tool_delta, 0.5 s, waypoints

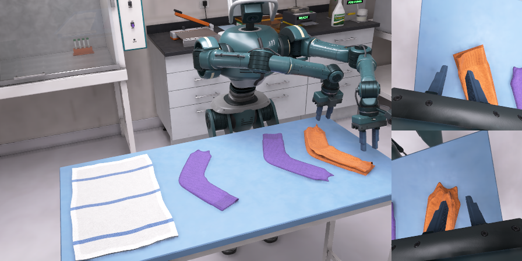R 503 740 1532, -5 98 19, 97 0 26, 36. L 589 736 1256, 6 98 -21, -96 1 -26, 37. Base. Camera 1648, -2 45 89, 100 5 0

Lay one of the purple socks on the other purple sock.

R503498484 L504503484500500500500 B500500500
